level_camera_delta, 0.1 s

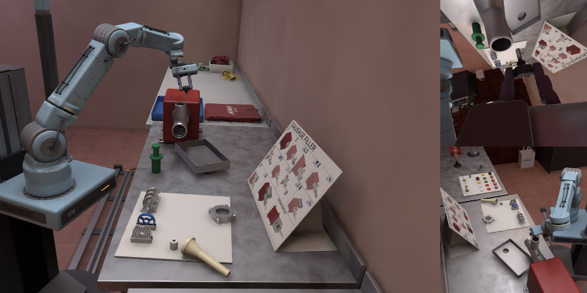R -132 355 1423, 27 82 -50, 96 -16 24, 29. Base. Camera 1487, 3 39 92, 100 -7 0

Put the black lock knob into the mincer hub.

R484535538492471513471 B500500500
